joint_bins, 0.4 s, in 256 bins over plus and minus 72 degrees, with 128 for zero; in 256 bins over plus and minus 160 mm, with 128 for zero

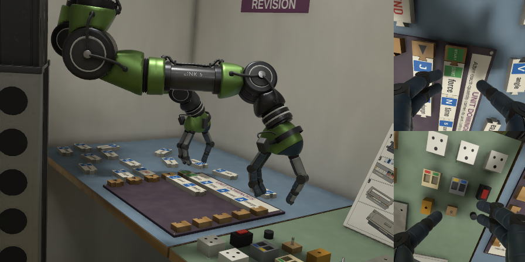R joints 8 -12 102 -28 -60 -133, 429 -311 134, -1 0 -100, -68 73 1, 52, tips 0 -35 146, 12 34 147, -12 34 147. L joints -7 -20 96 -25 -44 -133, 377 206 65, 0 -7 -100, 90 43 -3, 51, tips 0 35 145, 12 -33 146, -12 -34 147. Torso joints 837. Base. Camera 35 -1212 449, 23 95 -20, 97 -22 7

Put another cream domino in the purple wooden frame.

128 128 128 128 128 128 105 128 128 128 128 128 128 128 128 128 163 141 117 150 134 85 103 128 128 128 128 128 128 128 128 128 128 128 128 128
